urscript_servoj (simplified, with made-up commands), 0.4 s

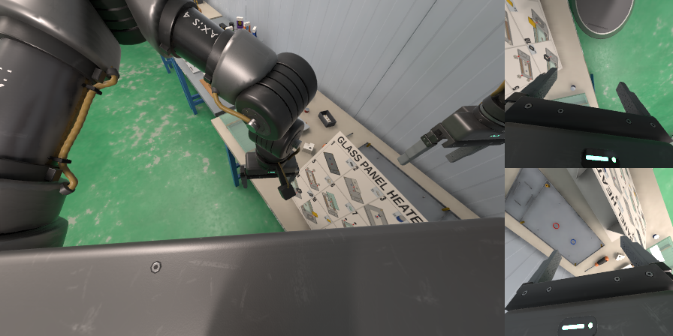R joints -4 146 -11 141 -35 23 149, 304 -430 1174, 0 0 -100, 0 100 0, 110. L joints 114 -14 -101 119 -64 12 -137, 312 -57 1074, 0 0 -100, 0 100 0, 110. Torso joints 825. Base. Camera 117 -4 1504, 49 -3 -87, -6 -100 0
right: servoj([-0.0727, 2.5466, -0.1983, 2.4564, -0.6164, 0.3929, 2.5941])
right: rq_move(0)
left: servoj([1.9864, -0.2358, -1.7691, 2.0708, -1.1178, 0.2156, -2.3965])
left: rq_move(0)
set_torso([0.825])
set_base([0.000, 0.000, 0.0000])

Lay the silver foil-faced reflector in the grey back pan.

right: servoj([-0.0888, 2.5472, -0.1899, 2.4453, -0.6144, 0.3953, 2.5958])
left: servoj([1.9814, -0.2321, -1.7760, 2.0584, -1.1163, 0.2185, -2.4132])
set_base([0.055, 0.000, -0.0012])
